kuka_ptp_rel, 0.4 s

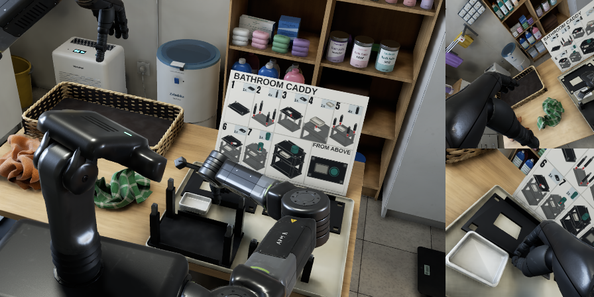R joints 85 18 -101 71 51 -59 72, 630 -74 28, 1 0 -100, 100 -7 1, 0, tips 15 39 124, 17 51 125, 7 45 63, -10 42 56, -22 41 52. L joints 129 28 -74 74 86 -105 45, 489 154 524, 0 0 -100, -100 0 0, 96, tips 15 12 123, 21 -106 124, 4 -106 125, -13 -107 122, -28 -104 102. Torso joints 311. Base. Camera -421 -273 996, 79 15 -59, 23 -97 6

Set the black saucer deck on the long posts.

R: PTP_REL {A1 0.21, A2 0.16, A3 0.12, A4 0.39, A5 0.09, A6 -0.30, A7 0.01}
R: SET_thumb({thumb_x -3.0, thumb_y -25.4, thumb_z 11.1})
R: SET_index({index_x -5.2, index_y 24.9, index_z 12.2})
R: SET_middle({middle_x 0.0, middle_y -1.2, middle_z 2.1})
R: SET_little({little_x -0.1, little_y -0.7, little_z 1.6})
